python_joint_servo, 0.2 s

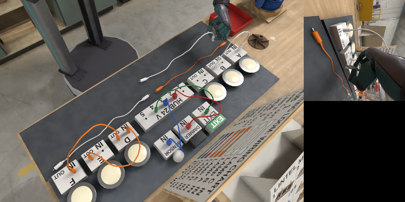R joints -11 78 196 -59 -72 33, 754 -37 98, -26 -67 -70, 93 -37 1, 0, tips 18 36 105, 20 57 104, 7 32 70, -8 29 66, -17 30 60. Torso joints 685. Base. Camera 847 -764 769, -22 43 -87, 88 48 1
arm.servo_j([-0.196, 1.367, 0.196, -1.022, -1.262, 0.583])
arm.gripper.move(0.000)
arm.move_thumb(0.018, 0.036, 0.105)
arm.move_index(0.020, 0.057, 0.104)
arm.move_middle(0.007, 0.032, 0.070)
arm.move_ring(-0.008, 0.029, 0.066)
arm.move_little(-0.017, 0.030, 0.060)
torso.move(0.685)
base.move(0.000, 0.000, 0.000)

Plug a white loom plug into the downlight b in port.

arm.servo_j([-0.167, 1.361, 0.241, -1.122, -1.282, 0.532])
arm.gripper.move(0.001)
arm.move_thumb(0.019, 0.044, 0.100)
arm.move_index(0.021, 0.050, 0.100)
arm.move_ring(-0.008, 0.029, 0.062)
arm.move_little(-0.015, 0.030, 0.063)
